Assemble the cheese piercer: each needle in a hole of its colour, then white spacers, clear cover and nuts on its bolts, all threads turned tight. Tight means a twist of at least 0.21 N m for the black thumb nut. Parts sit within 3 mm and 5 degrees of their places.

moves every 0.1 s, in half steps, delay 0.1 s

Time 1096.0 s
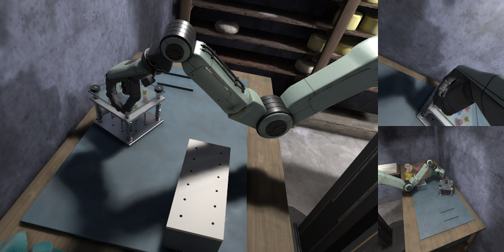C541 R467612394494600503413493549000t530550645i529565648m509572649r487552568e571605388

R507500510502564499500i499493498
R507502510502564499500t494511496m499488496
R508502511503564498500i499494498m498487495
R510502513502564496500t495513495i499493498m498486494
R512502509500564497500
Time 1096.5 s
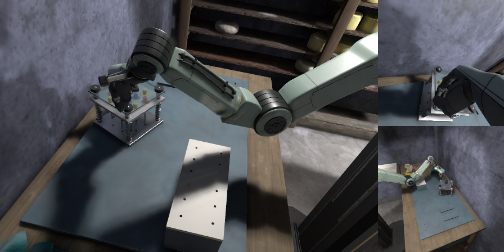C541 R466611396496600506455493589001t528549646i530563648m509574650r487552568e564596380

R512504506502556499500t494513495m499486494
R511504504503532498500
Ri499493497
Rm498487495
R513504500500502497500
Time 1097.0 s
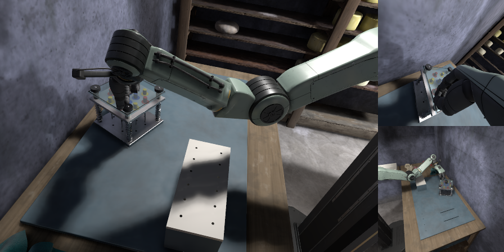C541 R466611397497600507484493598000t527549646i530563648m509572650r487552568e557585377

Rt495513496i499494498m498488495
Rt494502499i500503500m499496497r500498503
Rt493486502i501516502m500508499r500496508
Rt493477502i502521501m500514499r500500508
Rt491475503i500518501m500514500r500498508
Rt490476502m500508500r500499505
